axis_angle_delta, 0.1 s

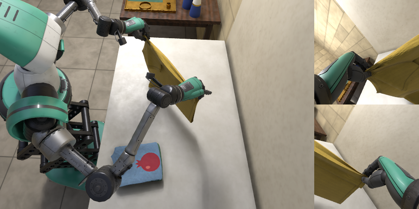R 633 -223 294, 44 12 -89, 85 25 46, 1, tips 16 35 124, 21 52 126, 5 51 126, -12 46 122, -28 88 110. L 527 142 291, 44 13 -89, -85 -25 -46, 0, tips 16 -39 125, 24 -54 126, 5 -54 126, -12 -48 122, -28 -49 109. Camera 340 -643 974, 17 51 -85, 96 -28 2

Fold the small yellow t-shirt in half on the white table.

right position: 1.4 0.4 -1.3; rotation: 0.01 -1.00 -0.07 0.1; gripper: 0.0; thumb: 0.2 3.1 -1.5; index: -0.3 -2.0 -1.0; middle: 0.0 -1.0 -0.5; ring: 0.0 0.0 0.0; little: 0.0 0.2 -0.1
left position: 1.3 0.3 -1.3; rotation: -0.20 -0.96 -0.19 0.1; gripper: 0.0; thumb: 0.3 -3.2 -1.6; index: -0.5 2.0 -0.9; middle: 0.1 1.0 -0.5; ring: 0.0 0.0 0.0; little: 0.0 -0.1 0.0
